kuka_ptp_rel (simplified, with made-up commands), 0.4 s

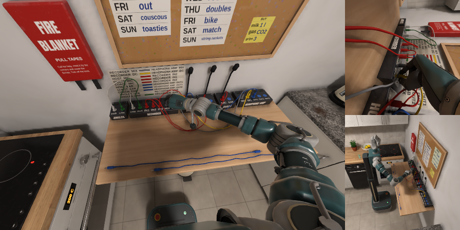R joints 51 47 -72 94 50 -14 -42, 646 -80 984, 78 3 -62, 10 98 17, 0, tips 11 38 123, 16 57 126, 7 45 63, -10 43 56, -22 42 51. Torso joints 813. Base. Head -7 52. Camera 127 -13 1528, 62 -7 -78, -12 -99 0

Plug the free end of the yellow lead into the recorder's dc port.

PTP_REL {A1 -0.15, A2 0.04, A3 0.19, A4 0.18, A5 -0.23, A6 -0.12, A7 0.11}
GRIP(6.4)
SET_thumb({thumb_x -2.3, thumb_y -31.2, thumb_z 11.4})
SET_index({index_x -6.2, index_y 34.3, index_z 13.2})
SET_middle({middle_x 0.1, middle_y -1.4, middle_z 9.3})
SET_ring({ring_x 0.3, ring_y -1.9, ring_z 7.6})
SET_little({little_x 0.5, little_y -2.1, little_z 7.2})
